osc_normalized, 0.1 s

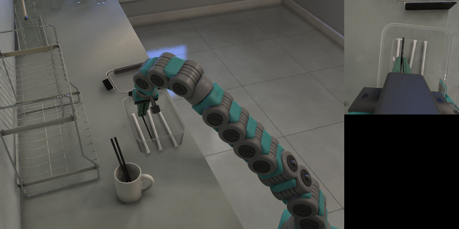R 708 12 836, 29 -23 -93, -69 -72 -4, 6. Camera 148 897 1699, 34 -69 -64, -90 -44 0

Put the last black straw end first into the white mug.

[0.009, 0.046, 0.127, -0.053, -0.089, 0.025, 0.81]
